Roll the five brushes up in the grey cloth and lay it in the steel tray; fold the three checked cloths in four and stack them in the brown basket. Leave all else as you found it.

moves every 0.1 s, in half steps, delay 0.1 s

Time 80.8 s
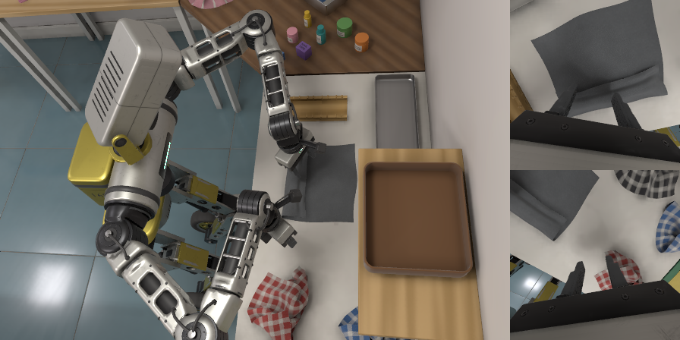C561 R476782345522597497572481433039e441728280 L489795402518598499435511424064e463729472

R534520541497478498500 L528496516506532497500
R534520541497478498497 L528496516506532497495
R537520540495480497500 L529498517505532499500
R537520540494480499497 L529500514505534499494
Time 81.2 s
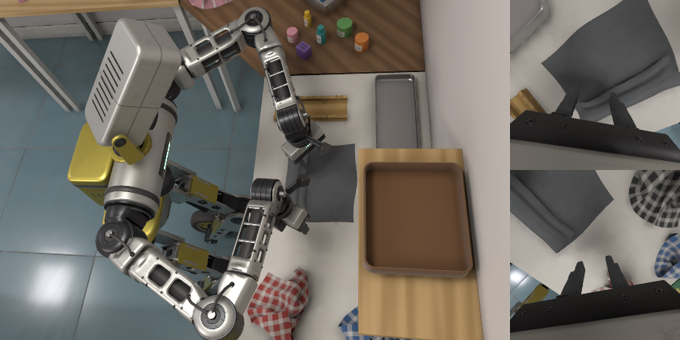C561 R483786352524597497581479445037e446730286 L494795405519598499421515440053e462729474

R541524538496478500500 L531504511504534500500
R543526537496478502500e525506545 L533508510504532500495
R547528534497478505500 L537514508505532503500
R550530534497480505497 L539518504506532506495
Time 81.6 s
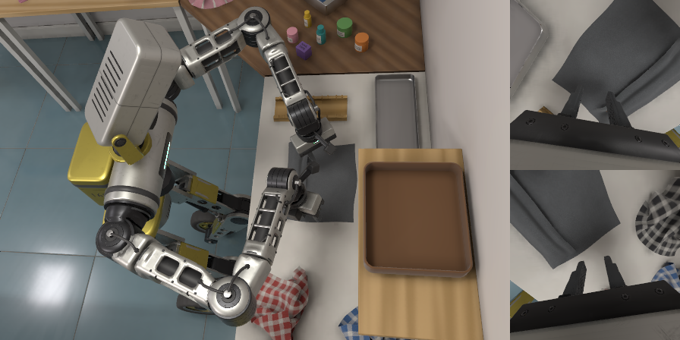C561 R493791362523597497590478462034e454732298 L502796408518598498408516465042e462730474

R554534531497480505500 L540522503505532507500
R555532530497478505500 L540522503505532507495
R553532529498480508500 L540522503505530507500
R551530528498482508497 L537520503506530506496
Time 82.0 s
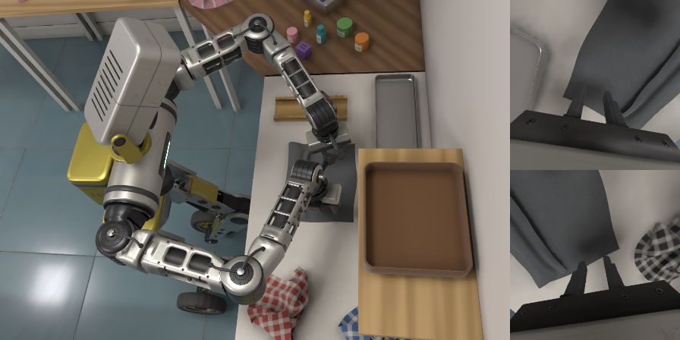C561 R503798368519598498595481475031e457736307 L509800409512599498402512486032e464732470

R543526525497484505500 L531516502504526505500
R535520520498486503500 L525512501502520504500
R522514513499490502500 L518510501501514503500
R516508509500494500500 L512506503502508501500
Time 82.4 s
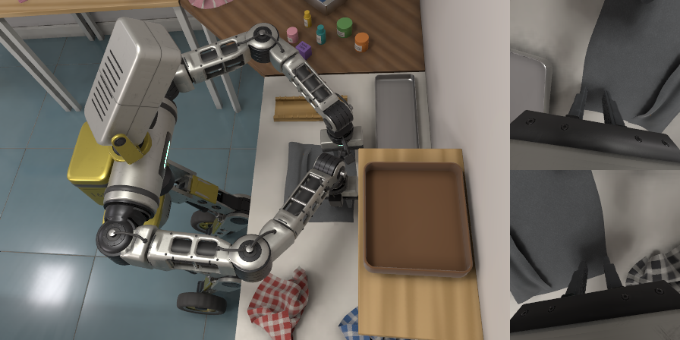C561 R513804373514599498598486488028e460740319 L516804409508600499400508506028e467735464

L506502501502504501500
hold
hold
L500500500
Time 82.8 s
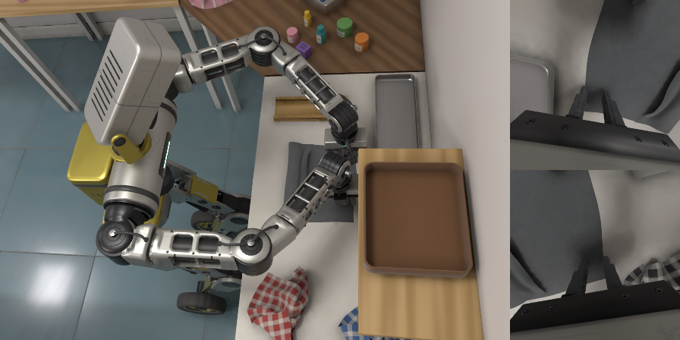C561 R515805375514599498599486490028e460741322 L518804409506600500401506510028e467736462

hold
R502502501501500503500 L500502500
R502504501501500505500 L502504501499500502500
R500508500499500509500 L503508499500500504500
R502510501500500512500 L503510499501500505500
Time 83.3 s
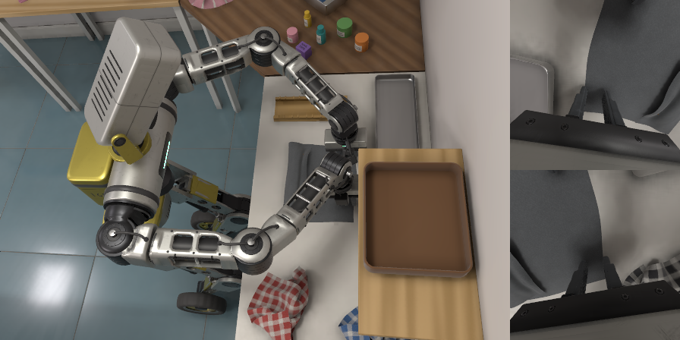C561 R515805375512599499599488490028e460741323 L518805410506600499401506510028e467736462

R502510501502500513500 L503512499501500505500e503502488
R502510501502500513500 L503512499500500504500e505500487
R500508500502500508500e503502518 L503508499500500504500
R500504500501500505500 L502504501
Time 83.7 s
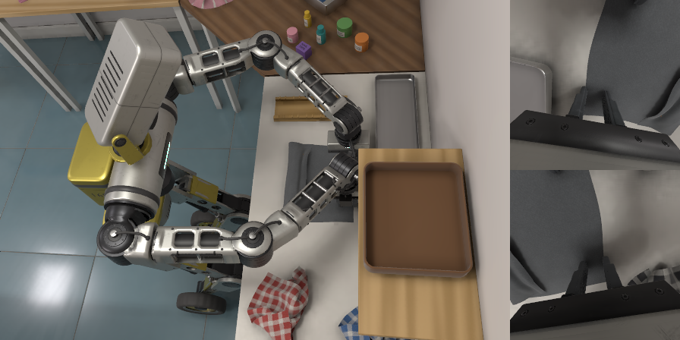C561 R515807375503600499600497490028e460744328 L519807409502600500401502510028e468737459

hold
hold
hold
hold
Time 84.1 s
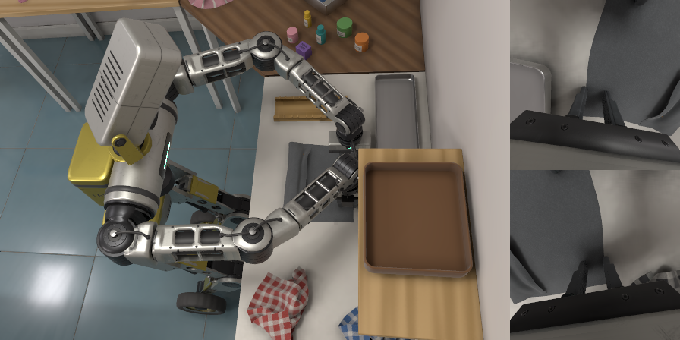C561 R515808375500600500600500490028e460743329 L519808409501600500400501510028e468736459

L500500500
R500502500 L500504500
R500504500 L500506500
R500504500 L500508500
R500504500 L500510500
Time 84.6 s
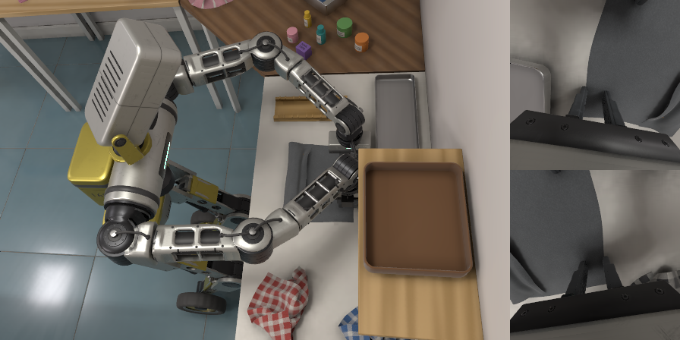C561 R515808375500600500600500490028e460743329 L519808409501600500400501510028e468737458

hold
R497506501499500502495 L497512501500500500496
R495506501 L495510501
R495506501500500500497 L495510501500500500496
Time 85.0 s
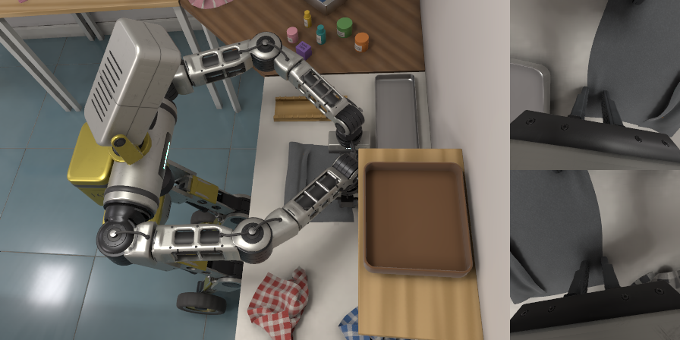C561 R515808375500600500600500490023e460743329 L519808409501600500400501510024e468737459

R493506500 L493510500
R494506499501500503496 L495510501502500501497
R496506500 L495510501
R496506500500500500497 L495510501499500502496
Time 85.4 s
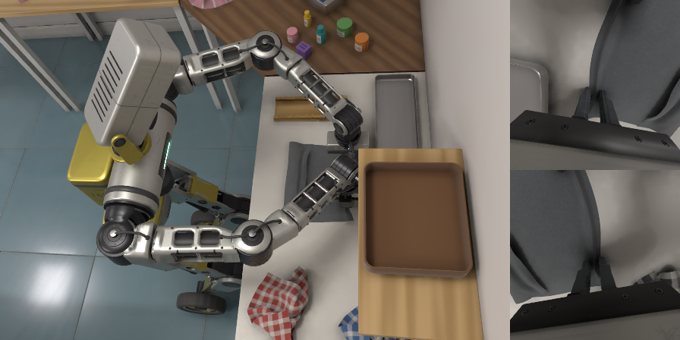C561 R514808375500600500600500490016e460743328 L518808410501600500400501510017e468737459

R493506500 L492510502
R493506500499500502497 L492510502500500500497
L492510502
R496506500499500502497 L495510501501500503497
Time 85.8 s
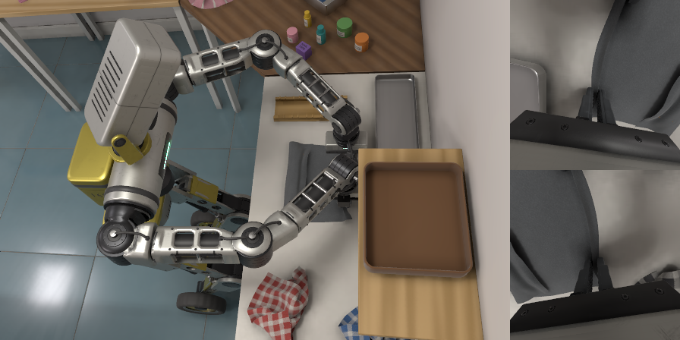C561 R513808375500600500600500490010e460743327 L517808410502600499401502510009e468737460

R493506500 L492510502
R495506501500500500497
R496506500
L496508502502500501495
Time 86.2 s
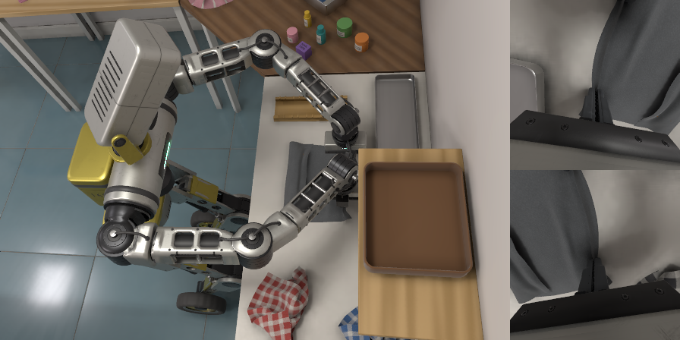C561 R512808375501600500600499490002e460743326 L516808410501600500400501510003e468737461

hold
L497510501
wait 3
L497508501
hold
hold
R498504499499500497500 L495506501499500497500
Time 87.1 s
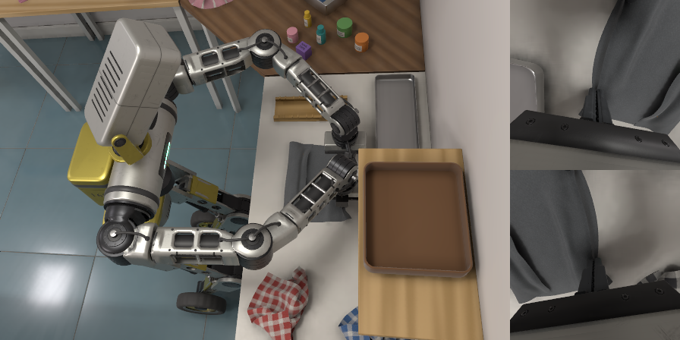C561 R512808375501600500600499491002e460743326 L516808410501600500400501510002e468737461

R496502500499500495500 L492502502499500495500
R490496501499500490500 L489496503499500490500
R486488501498500487500 L486490504498498487500
R481478501499500486500 L481480501497498485500
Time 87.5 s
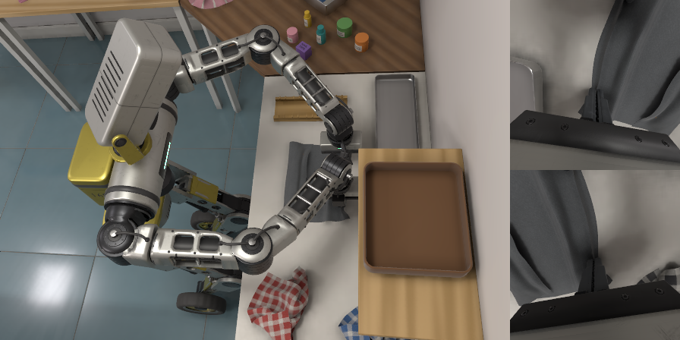C561 R510807375508600499599492491002e460742321 L514807410508600499401508509002e466735466

R478474501499500486500 L476474502499500486500
R476472502498500487500 L475470504500500488500
R473468503499500490500 L473468503499500490500
R471468502500500493500 L471468502
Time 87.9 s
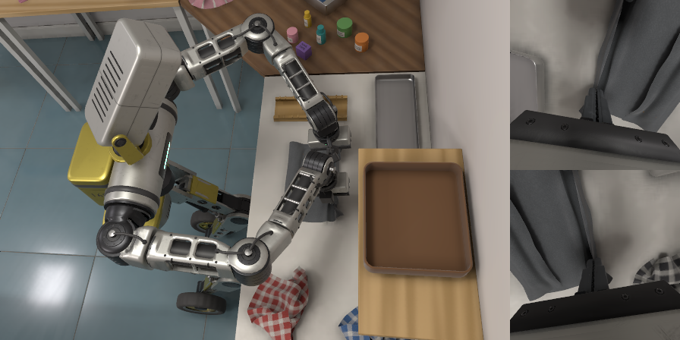C561 R505802376517599498598483491002e459739316 L509802410517599498402517509002e464732471

R470468503 L470468503500500496500
R467470504 L470470503e488478521
R467470504498500499500 L467472504e489476515
R468472502e498478492 L466472503500500500500
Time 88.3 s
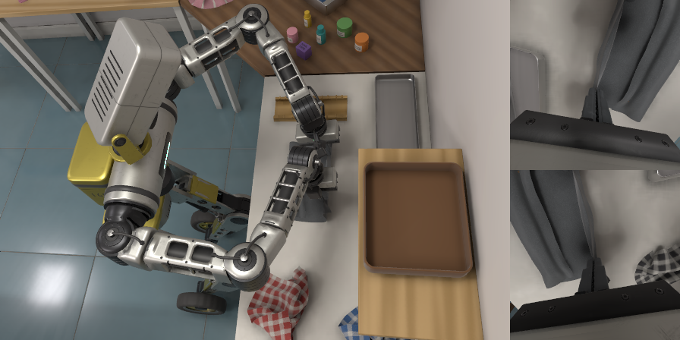C561 R499795376519598498598480491002e458735312 L503795411520598498403520509002e461728476

R466476503e498480492 L464474502
R463476504e497482489 L463476504e488492516
R461482503 L463480504
R461482503 L462482506
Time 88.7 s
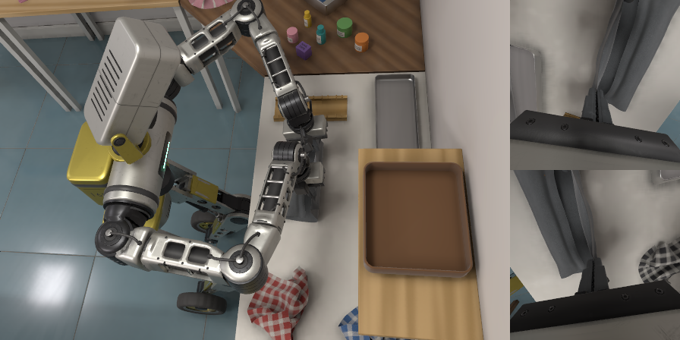C561 R491790377520598498598480491002e458730310 L495790412520598498403520509002e459724479

R460482505 L460484505
R458488505 L459490504
R459492504 L457492503
R459498504 L457496503
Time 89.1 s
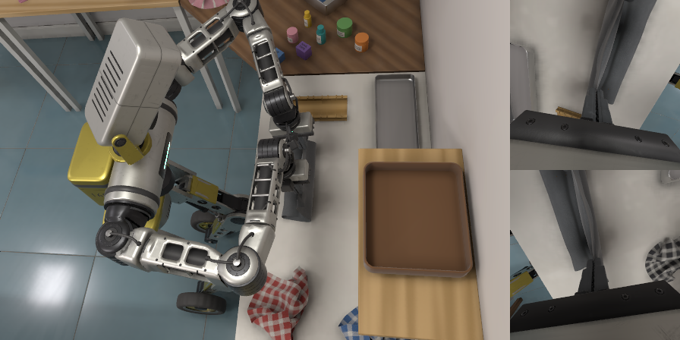C561 R482786378520598498598480491002e457729309 L486786413520598498403521509002e456723483

R458502505 L458502505
R458506505 L458506505
R458508505 L459510504
R459514504 L459514504e495500509
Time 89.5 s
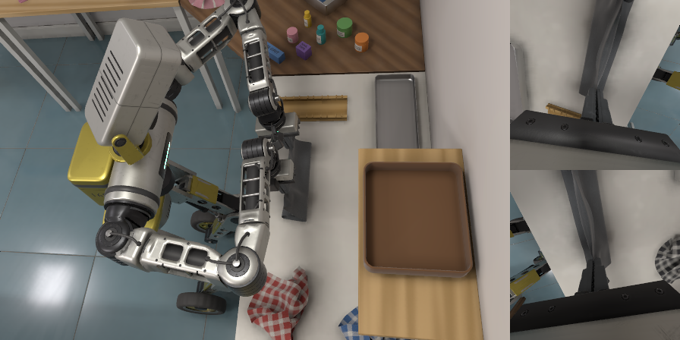C561 R472787379520598498598480491002e457728308 L476787414520598498403521509002e454723485

R459518504 L459518504e496498507
R460520505 L461520503
R463524504 L464524502
R467526504e503510506 L467528504
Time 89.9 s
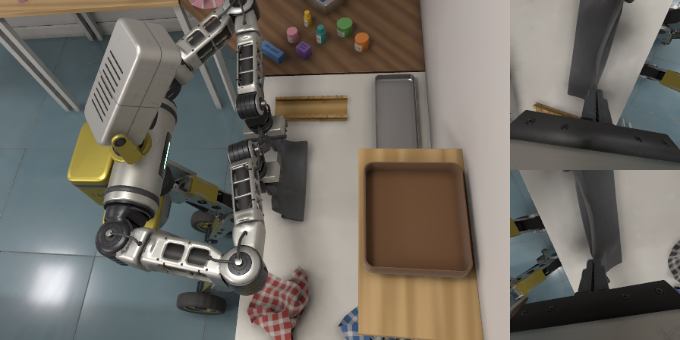C561 R464790380520598498598480491002e458730309 L468791414520598498403521509002e453723486

R470530503501500498500e502506508 L470530503
R473532503e503514506 L473530503499500497500
R476532502499500497500e504518509 L476532502
R481528501 L481528501499500497500
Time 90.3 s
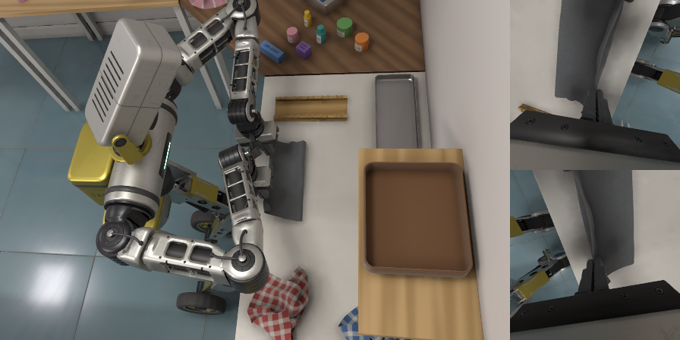C561 R457798381521598498597479491002e458734312 L461798415522598498403522509002e454727486

R487524502499500497500 L486526501499500497500
R493516500 L493516500499500497500
R496512500501500498500 L496510500
L497506501501500498500
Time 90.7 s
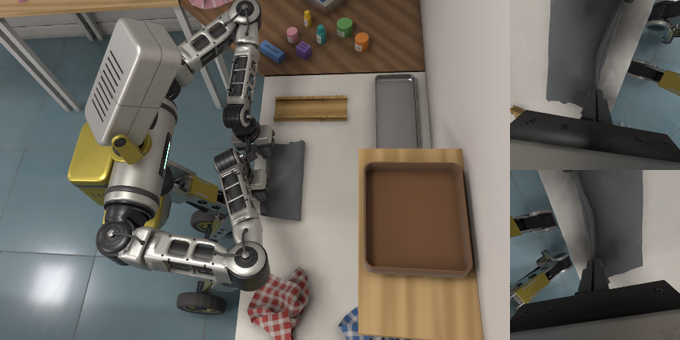C561 R455802381523597498597477491002e459736313 L459802415523597497403523509002e455730486

hold
R500500500 L500500500
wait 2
R500502500 L502502501
R502504501 L503504499
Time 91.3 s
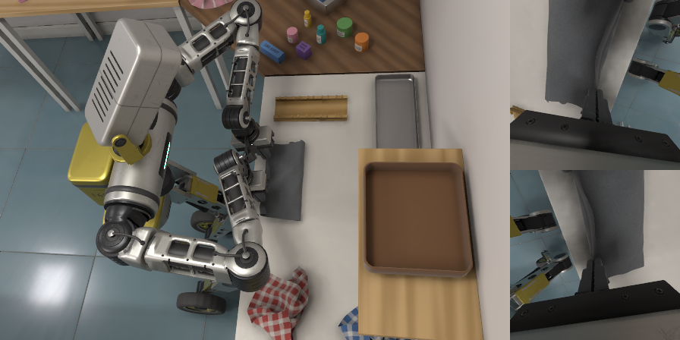C561 R455802381523597498597477491002e459736313 L458803415523597498403524509002e455731485

R503508499 L503506499499500502500
R503510499499500502500 L503508499
R504510500 L504510500501502503500
R504512500501500503500 L504510500501502503500
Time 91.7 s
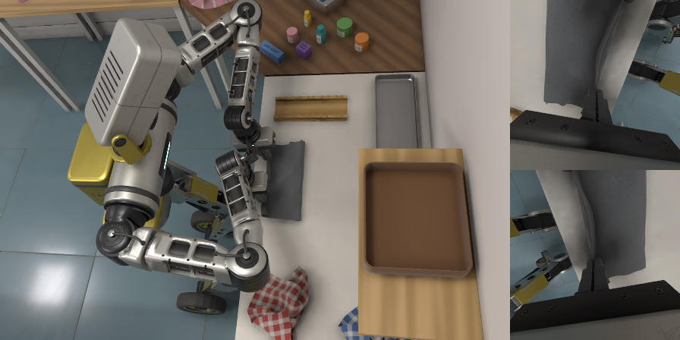C561 R455804381522597498597478491002e459737313 L459804415522598498403522509002e455732485

R503510499 L503508499
R501506498 L503504499
L502502501
hold
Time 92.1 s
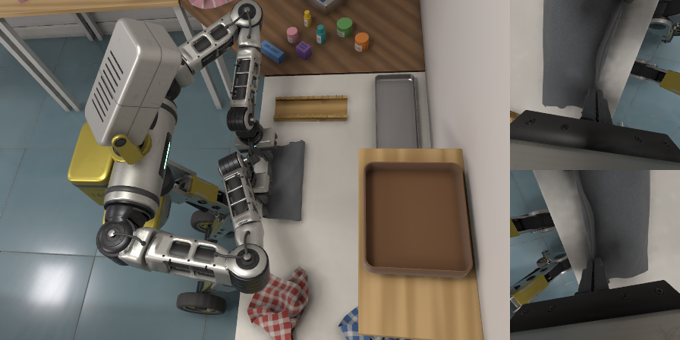C561 R456806381521598498597479491002e458738312 L460806415521598498403521510002e455732485

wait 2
R499500502500502500510 L498500499500500500510
R496498502500502500521 L496500500500500500521
R493498500 L490498501
R490498501500498500507 L490498501500500500507
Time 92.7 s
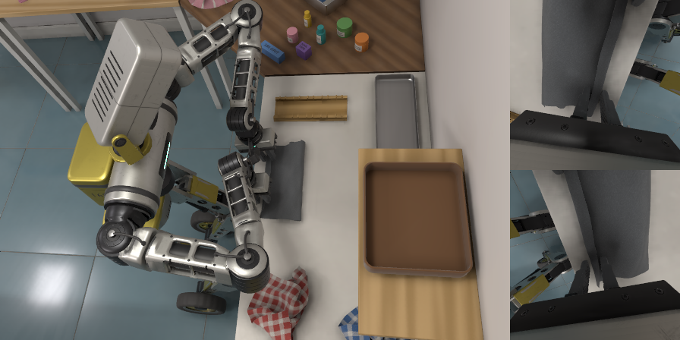C561 R455806381521598498597479490023e459738313 L459806415521598498403521510023e455732485

R493498500 L493498500
R495498501 L493500500
hold
hold
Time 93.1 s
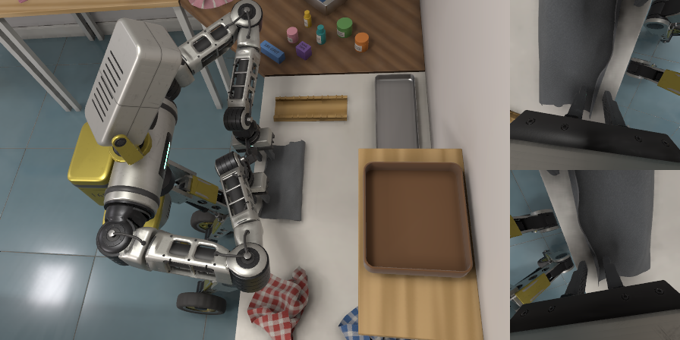C561 R454805381521598498597479490030e459738313 L457805415521598497403522510030e455732486

hold
R500492500499500502500 L500492500501500503500
R498484499500502504500 L500482500501500505500
R498472492501504505500 L503474499500500507500
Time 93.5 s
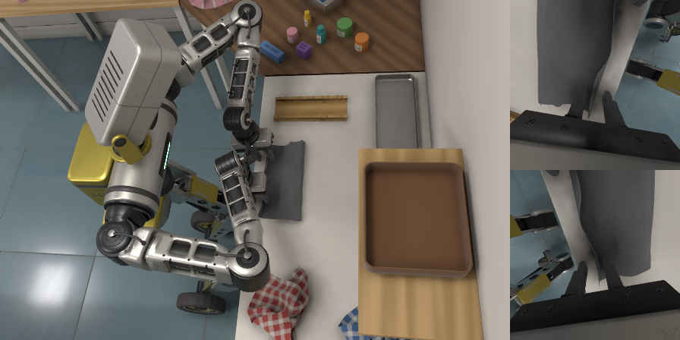C561 R454805381521598498597479491030e459738313 L457805415520598498403521510030e455732486

R498464483501506505500 L505470499501500510507
R498458471503512506500 L511468497501498510500
R498454460503518506500 L517468494503498511510
R498454443504522505500 L522474490502500513500
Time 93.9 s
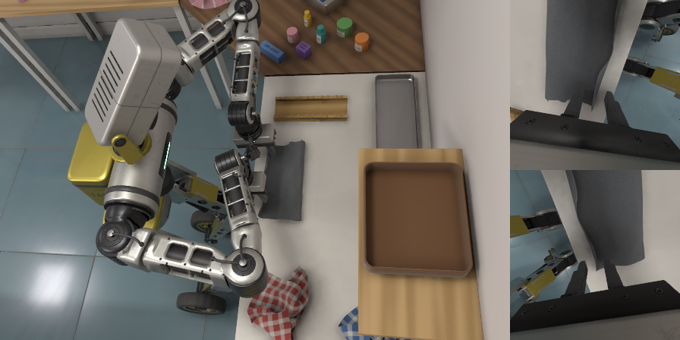C561 R453797377516599498597484485030e457734308 L459798415514599499401514509037e454728486

R500456433503528502500 L527482490500500512508
R500460428503530502500 L529488489501500510500e509486484
R500464428504532500500 L529492487501500510508
R502466429503532499500 L528494484500500507500
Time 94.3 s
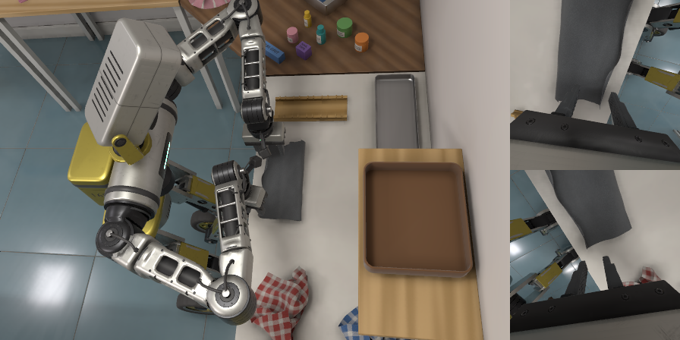C561 R453786362514599499592487463030e448729288 L465794412504600500401504509061e457725483

R503468432503532499504 L526498483501500505500
R504472438504532498500e446484441 L522500478500500504500
R506478441504532498503 L520502474501500503506
R509480445505532499500 L516504472
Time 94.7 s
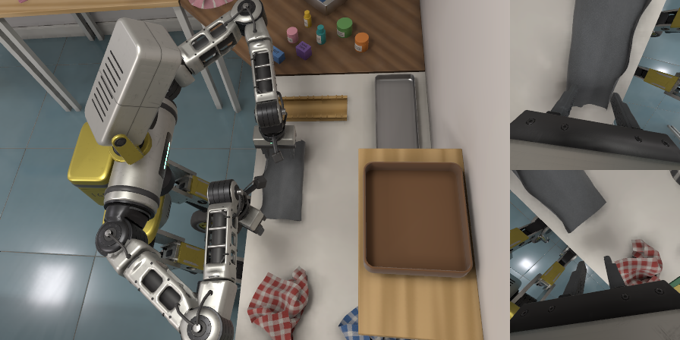C561 R454780349515599499581487443034e439727278 L470793409500600500400500509061e459725479

R508480447505532499503 L515506470500500500503
R507482448504532498500 L516506468
R509482449504532498503 L515508470498500499503
R510482450504530498500 L514508469
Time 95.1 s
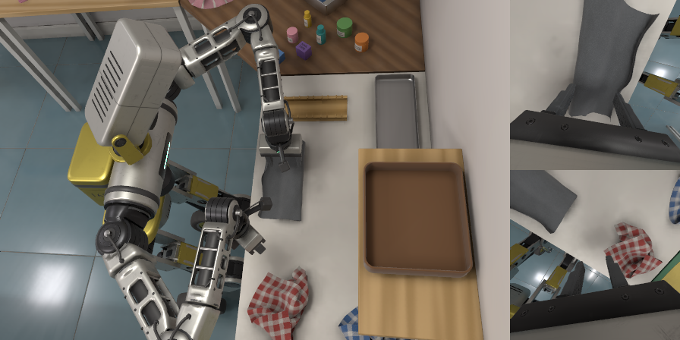C561 R455776337516599499565489425039e428726268 L473794402499600501400499509070e463726472

R509482452503528499500 L513506470500500500500
R505486459503526499500 L512504475
R505488468503520499500 L509504480
R504492477501514498500 L507504488
